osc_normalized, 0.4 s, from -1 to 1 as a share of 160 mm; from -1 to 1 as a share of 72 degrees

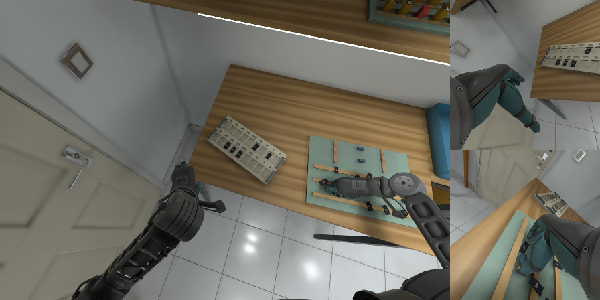R 227 -480 10, 0 0 -100, 51 86 0, 25, tips 16 19 106, 16 75 108, 6 43 74, -10 41 66. L 368 48 179, 0 0 -100, -100 0 0, 96, tips 15 12 123, 21 -106 124, 4 -106 125, -13 -107 122. Base. Head -15 66. Camera 217 -16 756, 39 -11 -92, -27 -96 0

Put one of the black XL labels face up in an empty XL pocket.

[-0.001, 0.000, -0.022, 0.000, 0.000, 0.000, 0.50, 0.001, 0.018, -0.002, -0.002, -0.020, -0.001, 0.000, 0.000, 0.000, 0.000, 0.000, 0.000, 0.000, 0.000, 0.000, 0.000, 0.000, 0.000, -1.00, 0.000, 0.000, 0.000, 0.000, 0.000, 0.000, 0.000, 0.000, 0.000, 0.000, 0.000, 0.000, 0.000, 0.000, 0.000, 0.000, 0.000]
